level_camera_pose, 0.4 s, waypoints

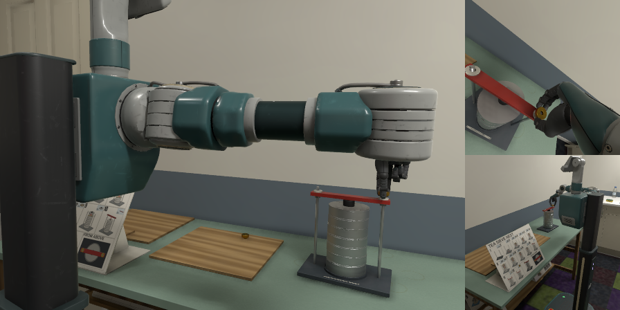R 395 169 824, 0 100 1, 45 -1 89, 19, tips 14 28 124, 24 61 125, 6 63 125, -10 41 57, -22 41 52. Base. Camera 416, 0 10 100, 100 -2 0
R599542456500600501545499589019t500500500i500500500m500500500r500500500l500500500 B500500500

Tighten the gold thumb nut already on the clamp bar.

R599542456499600501595500531004t502514496i499493498m500492497r499503498l500501499
